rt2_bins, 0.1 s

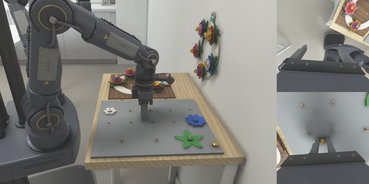R 400 -253 23, 0 0 -100, -31 -95 0, 26. L 299 278 252, 0 0 -100, 0 -100 0, 110. Base. Camera 127 -875 473, 33 82 -47, 93 -37 1

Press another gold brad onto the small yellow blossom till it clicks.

0 128 128 128 128 128 128 255 128 128 128 128 128 128 0 128 128 128
